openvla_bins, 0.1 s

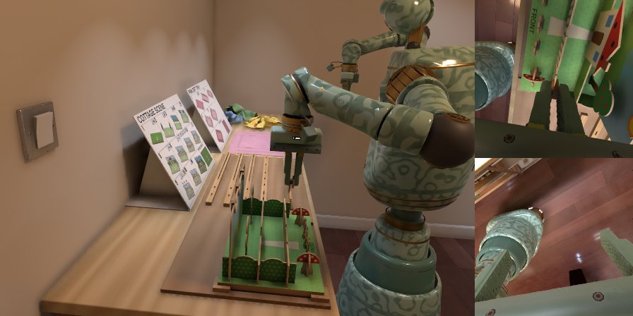R 478 -259 1523, -3 95 32, 39 -28 88, 110. L 127 50 798, -3 94 33, -99 -6 9, 9. Base. Camera 461, 3 -95 -32

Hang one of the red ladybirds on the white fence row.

128 128 128 128 128 128 255 125 133 111 128 128 128 0 128 128 128
